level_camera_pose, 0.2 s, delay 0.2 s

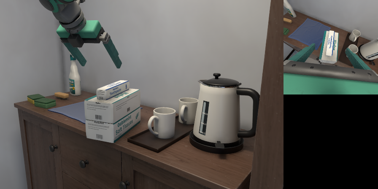R -140 109 870, 28 72 64, 92 0 -40, 128. Camera 1187, 0 25 97, 100 0 0
R465527468528572564592500460128

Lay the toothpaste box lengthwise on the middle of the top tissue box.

done
